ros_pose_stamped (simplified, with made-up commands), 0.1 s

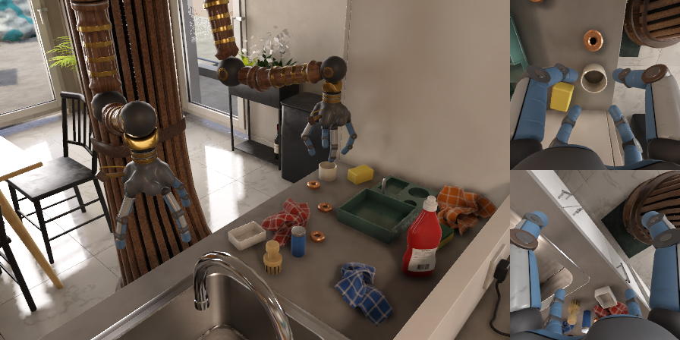R 450 -420 1039, 0 0 -100, 0 100 0, 195, tips 0 -110 179, 109 0 179, 0 109 179, -109 0 179. L 599 228 1019, 0 0 -100, -77 -63 0, 87, tips 0 54 179, 53 0 179, 0 -53 179, -53 0 179. Base. Camera 1223 -991 1686, -54 69 -48, 80 60 -3
right_pose: {position: {x: 0.4499, y: -0.4199, z: 1.0390}, orientation: {x: 0.000, y: -1.000, z: -0.001, w: 0.001}}
right_gripper: {position: 0.1954}
right_thumb: {thumb_x: 0.0000, thumb_y: -0.1096, thumb_z: 0.1789}
right_index: {index_x: 0.1094, index_y: 0.0000, index_z: 0.1790}
right_middle: {middle_x: 0.0000, middle_y: 0.1094, middle_z: 0.1790}
right_ring: {ring_x: -0.1094, ring_y: 0.0000, ring_z: 0.1790}
left_pose: {position: {x: 0.5991, y: 0.2275, z: 1.0188}, orientation: {x: 0.904, y: -0.428, z: -0.001, w: 0.001}}
left_gripper: {position: 0.0873}
left_thumb: {thumb_x: 0.0000, thumb_y: 0.0537, thumb_z: 0.1792}
left_index: {index_x: 0.0532, index_y: 0.0000, index_z: 0.1789}
left_middle: {middle_x: 0.0000, middle_y: -0.0532, middle_z: 0.1789}
left_ring: {ring_x: -0.0532, ring_y: 0.0000, ring_z: 0.1790}
base: {forward: 0.0000, left: 0.0000, turn_left: 0.000}

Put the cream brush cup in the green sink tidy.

right_pose: {position: {x: 0.4502, y: -0.4199, z: 1.0389}, orientation: {x: 0.000, y: -1.000, z: 0.000, w: 0.002}}
left_pose: {position: {x: 0.5992, y: 0.2272, z: 1.0143}, orientation: {x: 0.904, y: -0.428, z: -0.007, w: -0.016}}
left_gripper: {position: 0.0831}
left_thumb: {thumb_x: 0.0000, thumb_y: 0.0502, thumb_z: 0.1787}
left_index: {index_x: 0.0497, index_y: 0.0000, index_z: 0.1784}
left_middle: {middle_x: 0.0000, middle_y: -0.0497, middle_z: 0.1784}
left_ring: {ring_x: -0.0497, ring_y: 0.0000, ring_z: 0.1785}
base: {forward: 0.0001, left: 0.0000, turn_left: 0.000}
